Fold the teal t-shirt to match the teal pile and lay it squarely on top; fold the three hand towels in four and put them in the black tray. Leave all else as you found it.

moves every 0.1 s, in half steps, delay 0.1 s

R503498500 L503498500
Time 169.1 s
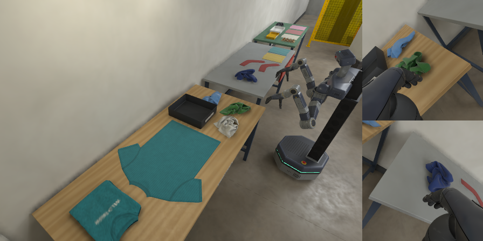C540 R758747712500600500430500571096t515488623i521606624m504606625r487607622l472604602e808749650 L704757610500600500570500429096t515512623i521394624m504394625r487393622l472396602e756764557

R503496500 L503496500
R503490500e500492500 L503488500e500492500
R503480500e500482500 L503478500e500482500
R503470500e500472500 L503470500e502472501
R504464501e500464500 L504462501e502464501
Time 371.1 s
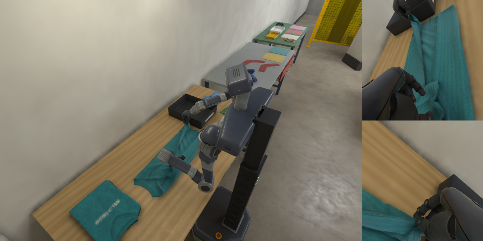C540 R512776574500600500418500557000t520551621i526558627m505539618r490543556l478541551e608708585 L484776466500600500492500400019t515477625i515429625m506456574r490460566l479461559e540764421

R463496525
R465498526
R466500525
R466502525
R465504523
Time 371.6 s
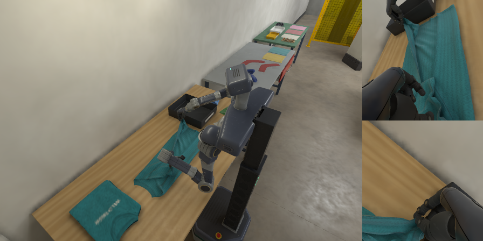C540 R502775582500600500418500557000t520551621i526558627m505539618r490543556l478541551e599706586 L484776466500600500492500400019t515477625i515429625m506456574r490460566l479461559e540765421

R467506523e468498499
R470508520e471498498
R474508518e472502497
R479508514
R488504509
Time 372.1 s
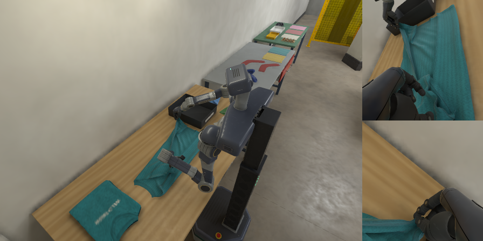C540 R494777588500600500418500557000t520551621i526558627m505539618r490543556l478541551e591706585 L484776466500600500492500400019t515477625i515429625m506456574r490460566l479461559e540765421

hold
hold
hold
hold
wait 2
R512492491500500503500
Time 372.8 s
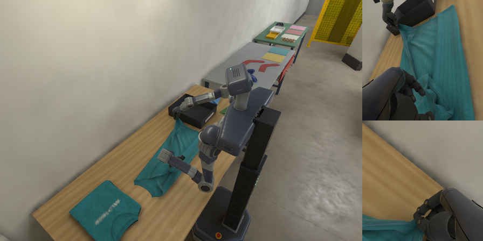C540 R492778589500600500418499557000t520551621i526558627m505539618r490543556l478541551e590707585 L484776466500600500492500400019t515477625i515429625m506456574r490460566l479461559e540765421

R521484486504500505500
R526482482505500506500
R527484481505500506500
R530486480505500506500
R531488479505500506500e534500501
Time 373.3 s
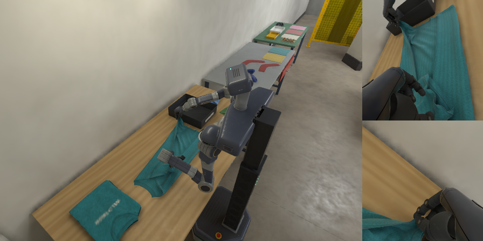C540 R496775586496600503418495557000t520551621i526558627m505539618r490543556l478541551e597708585 L484776466500600500492500400019t515477625i515429625m506456574r490460566l479461559e540765421

R534492478504500508500
R534494478504500508500
R535498477505500506500
R537502475507500508500
R538508473506500509500
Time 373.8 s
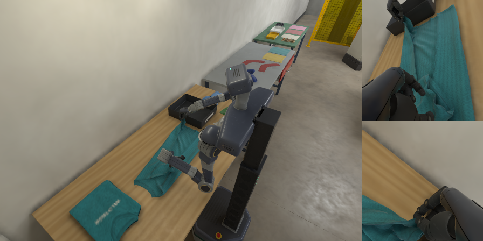C540 R504773580489599507419486556000t520551621i526558627m505539618r490543556l478541551e608711584 L484776466500600500492500400019t515477625i515429625m506456574r490460566l479461559e540765421

R538514473506500509500e544530481
R537518475506500509500
R535520474506500509500
R533520477507500508500
R528522479507500508500
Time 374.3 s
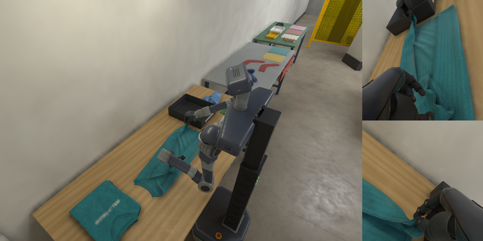C540 R515777573479597514420475555000t520551621i526558627m505539618r490543556l478541551e621721577 L484776466500600500492500400019t515477625i515429625m506456574r490460566l479461559e540765421

R526526482504500508500
R522526484504500508500
R520526487505500506500
R517528488505500506500e523524470
R516528489505500506500e519522472
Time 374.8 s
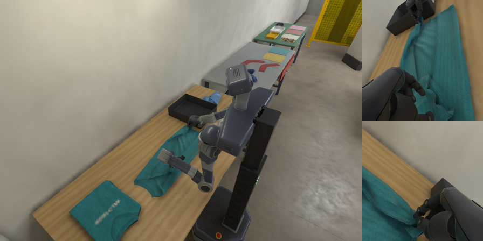C540 R521784569472594519422467554000t520551621i526558627m505539618r490543556l478541551e631730568 L484776466500600500492500400019t515477625i515429625m506456574r490460566l479461559e540765421

R512524491504500505500
R508512493502500504500
hold
R501500498
hold
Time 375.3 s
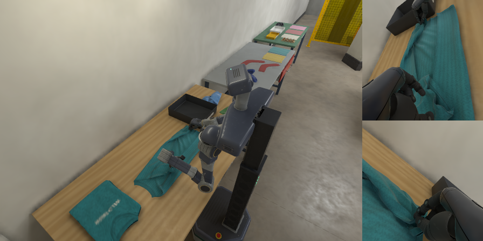C540 R524789567468592521424462553000t520551621i526558627m505539618r490543556l478541551e634734562 L484776466500600500492500400019t515477625i515429625m506456574r490460566l479461559e540765420

L502500497500498500500
L506508485502486501500
L511516473502472501500
L514518468500466500500e572488584
L514518468500468500500e558482582
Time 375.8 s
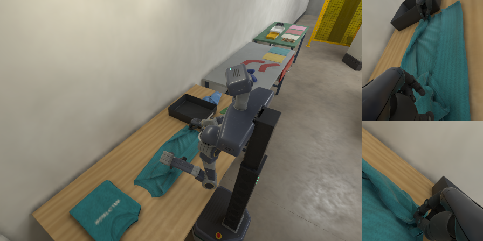C540 R523789567468592521424462553000t520551621i526558627m505539618r490543556l478541551e634734562 L485778463499600501503501400019t515477625i515429625m506456574r490460566l479461559e548764428

L507512480500480500500e532486547
L503504492e509496512
hold
hold
hold
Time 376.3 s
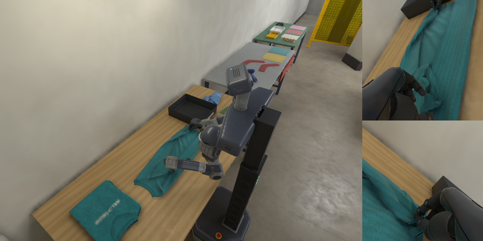C540 R524789567468592521424462553000t520551621i526558627m505539618r490543556l478541551e634734562 L487780458499600501519501402019t515477625i515429625m506456574r490460566l479461559e556762439

L501508506498502499500
L500516510498504499500
L500518510500504500500
L498518509500504500500t501499500i500501500
L498520506500504500500
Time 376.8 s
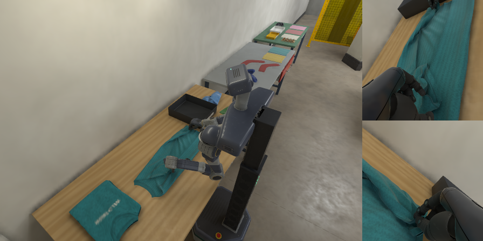C540 R524789567468592521424462553000t520551621i526558627m505539618r490543556l478541551e634734562 L487783460500600500516500401019t515477625i515429625m506456574r490460566l479461559e556762439

L499520504500504500500
L502520501500504500500
L501520498
L501520498
L501518498
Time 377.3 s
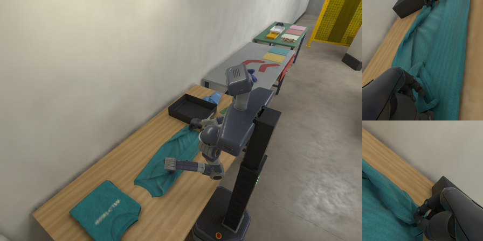C540 R524789567468592521424462553000t520551621i526558627m505539618r490543556l478541551e634734562 L487789462500600499513499401018t515476625i515430625m506456574r490460566l479461559e557762439

L501512498
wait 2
Li499499500
Lt500499500i499500500
Lt500494499i500505499m500500499r500500499
Lt500489498i501510498m500500497r500500497l500500498
L500500500t501488497i502512497m500500497l501500497
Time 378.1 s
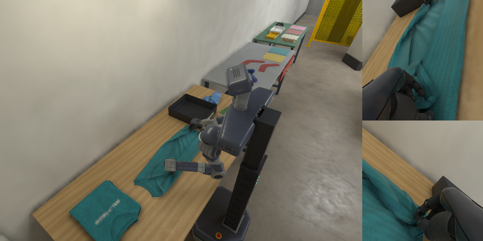C540 R524789567468592521424462553000t520551621i526558627m505539618r490543556l478541551e634734562 L487791462500600499513499401015t515474624i515431625m506457574r490460566l479461559e558761440

Lt500503501i500497501m500500502r500500501l500500501
Lt500501501i500499501m500500502r500500502l500500502
Lt500495499i500504499m500500499r500500499l500499499
Lt501486496i501513496m500500497r500500497
L500500500t499503501i499498501m500500502r500500501l500500501e500498507
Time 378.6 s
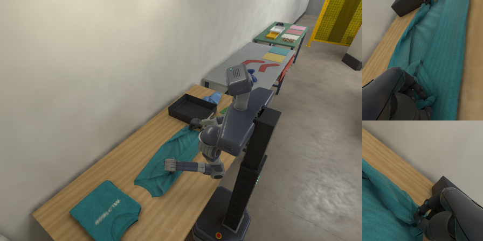C540 R524789567468592521424462553000t520551621i526558627m505539618r490543556l478541551e634734562 L487792462500600499513499401007t516469624i516437625m506457573r490460565l479461559e558761440

Lt499502501i499497501m500500502
Lt500495499i500504499m500500499r500499499l500500499
Li501507498m500500497r500500497l501499497
Lt501489496i501510497m500500497r500500497
Lt501493498i501507498m500500497r500500497l501499498
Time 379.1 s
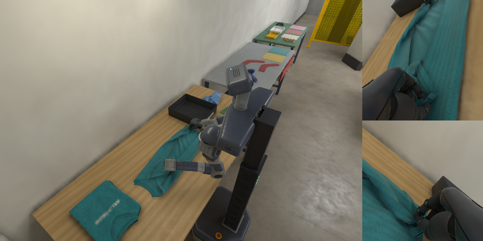C540 R524789567468592521424462553000t520551621i526558627m505539618r490543556l478541551e634734562 L487792462500600499513499401000t516460622i516443623m506457571r490459563l479460557e558761441

L500500500t501487495i502513495m500500497l500500498
L502500501t502482493i503517493m500500497r500500497l500500498
Lt502482492m500500497l500500498
Lt502481492i503518492m500500497r500499497l500499498
Lm500500497l500499498
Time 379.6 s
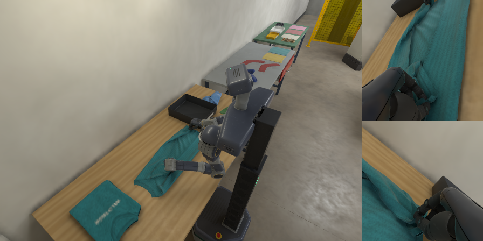C540 R524789567468592521424462553000t520551621i526558627m505539618r490543556l478541551e634734562 L487792463500600499513499401000t516459622i516444623m507457567r490459559l479460554e559761441

Lm500499498
Lt502481492r500499499l500499499
Lm500499499
Li503519492r499499499
hold
Lt501480491
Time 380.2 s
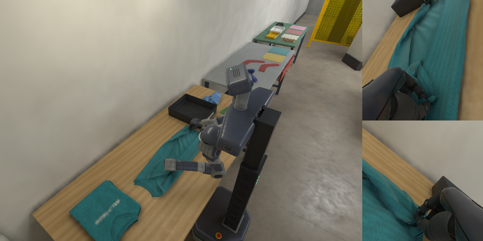C540 R524789567468592521424462553000t520551621i526558627m505539618r490543556l478541551e634734562 L487792463500600499513499401000t517459623i519444624m507455563r490458556l478458551e559761441

hold
hold
hold
L494488498500498500500t506487495
L490476497500496500500
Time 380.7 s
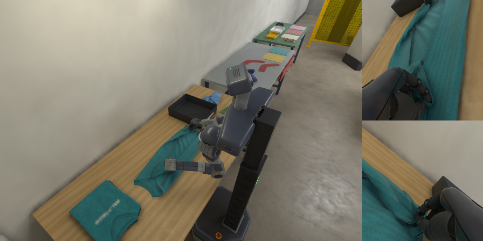C540 R524789567468592521424462553000t520551621i526558627m505539618r490543556l478541551e634734562 L487792463500600499513499401000t511451619i524451622m507455563r490457556l478458551e559761441

L488472496500496500500
L488474496500496500500
L489474494502496501500
L491476496502496501500
L494484498
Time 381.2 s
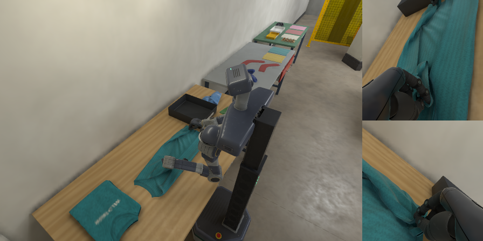C540 R524789567468592521424462553000t520551621i526558627m505539618r490543556l478541551e634734562 L484785462500600499516499401000t510448618i524452622m507455563r490457556l478458551e553763435

hold
hold
hold
hold
R497492500500500497500 L492488497500498500500
R495486504498500496500 L482478494500494500500
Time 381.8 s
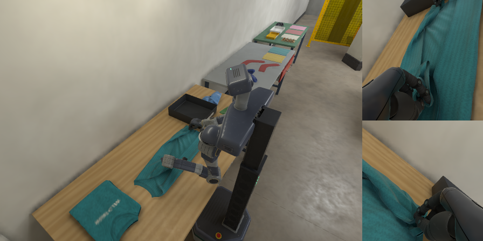C540 R524789567468592521424462553000t520551621i526558627m505539618r490543556l478541551e634734562 L483783462500600500518500402000t510448618i524452622m507455563r490457556l478458551e552763434

R492482504497500498500 L476472495500494500500
R491480506498500496500 L475470496500494500500
R491482506498500496500 L474470498500494500500
R491482506498500496500 L474468498500492500500
R490480507496500495500 L473468499500492500500
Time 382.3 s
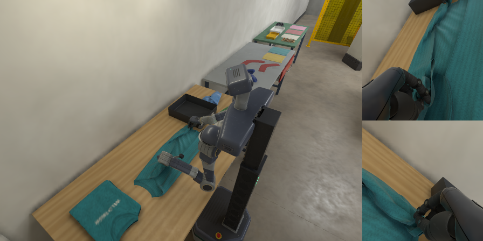C540 R521785569472594519423466554000t520551621i526558627m505539618r490543556l478541551e631730567 L476775461500600499523499403000t510448618i524452622m507455563r490457556l478458551e541765421

R488482506496500495500 L470468500502492501500
R487482508496500495500 L466470502503492500500
R487482508496500495500 L465470503501492498500e441482458
R487484510496500495500 L465470506500492500500e444480465
R487486510496500495500 L466472509502490501500e448480476
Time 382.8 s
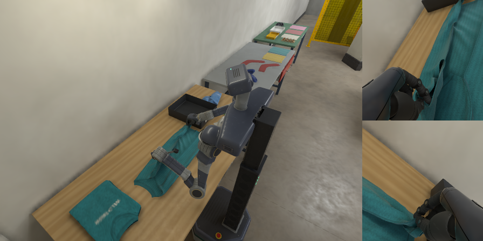C540 R518780571477596516421472555000t520551621i526558627m505539618r490543556l478541551e625725574 L467767462501600499530499405000t510447618i524452622m507455563r490457556l478458551e525761408

R486486509496500495500 L466472512502490501500
R484486511496500495500 L463472512499490502500
R483488512496500495500 L460470517499488502500
R482488514496500495500 L458470519502488501500
R482488514496500495500 L456472519502490501500
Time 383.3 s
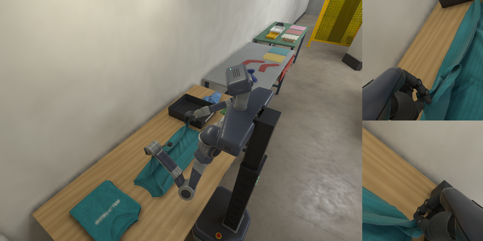C540 R514777574482598512419479555000t520551621i526558627m505539618r490543556l478541551e618719579 L456759466500600499540499408000t510447618i524453621m507455563r490457556l478458551e510755404

R482488511496500495500 L453472522500490500500i496511495
R480490513496500495500e469476514 L453474525500488500500
R480492513496500495500e469474514 L453478525502488501500i497513494
R481492516496500495500 L452484524502488501500t511490496i500515492
R481494516496500495500 L453488525500488503500t511489496
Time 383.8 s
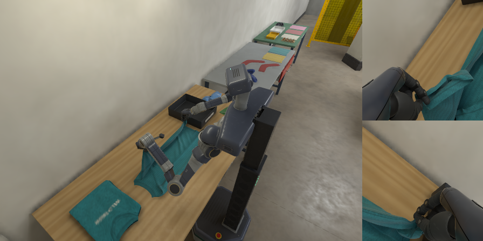C540 R508774578488599508418485556000t520551621i526558627m505539618r490543556l478541551e610712583 L443752473501600500549499413000t506448618i520451623m506455563r490457556l478458551e496747406

R480496513496500495500 L454494528500488503500
R480498513498502496500 L455500526503488502500
R480500513498500496500 L455504526505490504500
R480502513498500496500 L454508528504490505500i502507496e480484517
R481502516498500496500 L453510529504490505500i500501500e480484517
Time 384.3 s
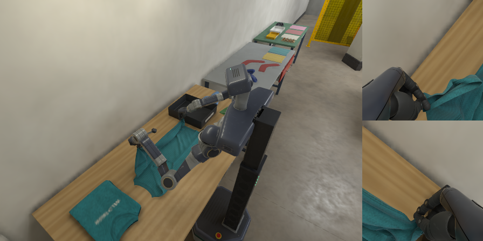C540 R503774582492600505418491557000t520552620i526558627m505539618r490543556l478541551e603709585 L431751480500600501558501418000t507447618i519462617m507455563r490457556l478458551e488742411

R482504514498500496500 L454514528504488505500e482486521
R482504514498500496500 L457516527503488502500i500502499
R482506514497500498500e472490501 L459516527505490504500
R483506512497500498500 L461518525504490505500
R484506511498500496500 L462520524504490505500
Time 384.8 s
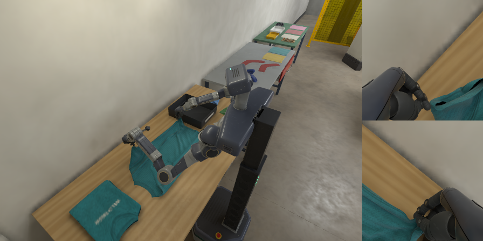C540 R497776587497600502418496557000t520552620i526559627m505539618r490543556l478541551e596706586 L416755490497600504566505425000t509445618i520463617m507455563r490457556l478458551e483738417

R484506511498500496500 L465520523504492505500t506512507i497484509m500502511r501502510l501503508
R486508509500500497500 L467520523503492502500t506510507i497485509
R487508508502502497500 L470522520503494502500t506509505i497489506
R487510508504502498500 L472524517502494504500t507498500i499499500m500500503r500500501l500500501
R488510506504500498500 L478524516t508499500i500499500m500500497r500500497l500500497
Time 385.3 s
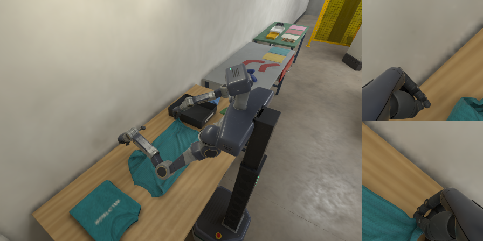C540 R492778590500600501418500557000t520552620i526559627m505539618r490543556l478541551e590706585 L406762497494600506572509431000t508450622i518457623m507456571r491460566l479461559e481736423

L488514509500498503500t507503501i500495502m500500498l500500498
Lm500500498r500500497l500499498
R504498498502500501500 L504498498t506503501i500495502r499499498
Ll500499499
Lt505503501i501495502
